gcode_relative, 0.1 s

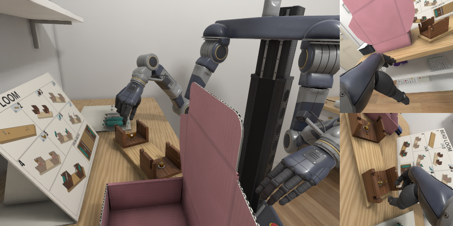R 532 -260 95, 12 -22 -97, 87 50 0, 22, tips 16 20 125, 15 72 125, 6 43 74, -10 40 66, -21 39 59. L 442 258 48, 18 -31 -93, -95 20 -25, 96, tips 15 12 123, 21 -106 124, 4 -106 125, -13 -107 122, -28 -104 102. Base. Camera 926 368 391, -66 -67 -34, -72 69 3

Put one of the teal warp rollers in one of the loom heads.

T1 G91 G1 X-3.7 Y-20.1 Z0.4 A-3.7 B-1.2 C5.0 S19.9
